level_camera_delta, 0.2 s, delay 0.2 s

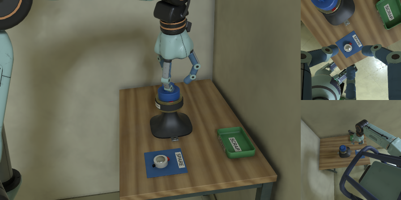R 40 323 657, 1 98 18, 54 15 -83, 46, tips 0 -33 146, 26 15 145, -26 15 145. Base. Camera 584, -4 50 87, 100 8 0

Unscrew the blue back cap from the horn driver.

R494498617500536496507t500498500i504502501m496502501 B500500500
